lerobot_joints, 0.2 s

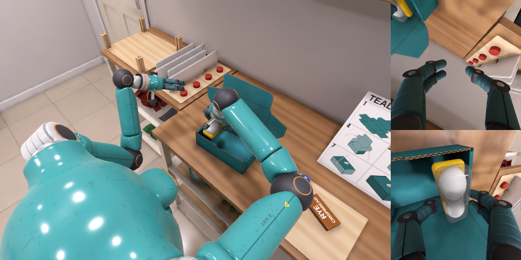R joints 84 26 -57 89 65 -79 -12, 514 94 977, 29 34 -89, -3 94 35, 49, tips 0 -35 145, 12 30 146, -12 31 147. L joints 39 5 37 127 27 -105 -82, 517 314 1030, 82 -24 -52, -5 88 -48, 36, tips 0 27 145, 12 -25 147, -12 -26 147. Torso joints 478. Base. Camera 35 -282 1646, 45 47 -76, 69 -72 -4
{"right_j1.pos": 84.4, "right_j2.pos": 25.5, "right_j3.pos": -57.5, "right_j4.pos": 89.2, "right_j5.pos": 65.4, "right_j6.pos": -78.6, "right_j7.pos": -12.2, "right_grip.pos": 39, "right_thumb_x.pos": 0.0, "right_thumb_y.pos": -35.4, "right_thumb_z.pos": 145.2, "right_index_x.pos": 11.5, "right_index_y.pos": 29.7, "right_index_z.pos": 146.5, "right_middle_x.pos": -11.5, "right_middle_y.pos": 31.5, "right_middle_z.pos": 146.6, "left_j1.pos": 38.6, "left_j2.pos": 4.6, "left_j3.pos": 37.0, "left_j4.pos": 127.2, "left_j5.pos": 27.2, "left_j6.pos": -104.8, "left_j7.pos": -82.1, "left_grip.pos": 28, "left_thumb_x.pos": 0.0, "left_thumb_y.pos": 27.0, "left_thumb_z.pos": 145.0, "left_index_x.pos": 11.5, "left_index_y.pos": -25.5, "left_index_z.pos": 146.8, "left_middle_x.pos": -11.5, "left_middle_y.pos": -26.1, "left_middle_z.pos": 146.6, "t1.pos": 478.2, "forward.pos": 0.0, "left.pos": 0.0, "turn_left.pos": 0.0}

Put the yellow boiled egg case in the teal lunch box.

{"right_j1.pos": 83.9, "right_j2.pos": 25.6, "right_j3.pos": -57.7, "right_j4.pos": 89.2, "right_j5.pos": 65.0, "right_j6.pos": -78.2, "right_j7.pos": -12.3, "right_grip.pos": 27, "right_thumb_x.pos": 0.0, "right_thumb_y.pos": -27.1, "right_thumb_z.pos": 143.4, "right_index_x.pos": 11.5, "right_index_y.pos": 23.6, "right_index_z.pos": 145.4, "right_middle_x.pos": -11.5, "right_middle_y.pos": 24.2, "right_middle_z.pos": 145.5, "left_j1.pos": 38.5, "left_j2.pos": 4.5, "left_j3.pos": 37.0, "left_j4.pos": 127.3, "left_j5.pos": 27.1, "left_j6.pos": -104.8, "left_j7.pos": -82.1, "left_grip.pos": 28, "left_thumb_x.pos": 0.0, "left_thumb_y.pos": 27.7, "left_thumb_z.pos": 145.0, "left_index_x.pos": 11.5, "left_index_y.pos": -25.5, "left_index_z.pos": 146.4, "left_middle_x.pos": -11.5, "left_middle_y.pos": -25.8, "left_middle_z.pos": 146.5, "t1.pos": 478.3, "forward.pos": -0.2, "left.pos": 0.2, "turn_left.pos": 0.0}
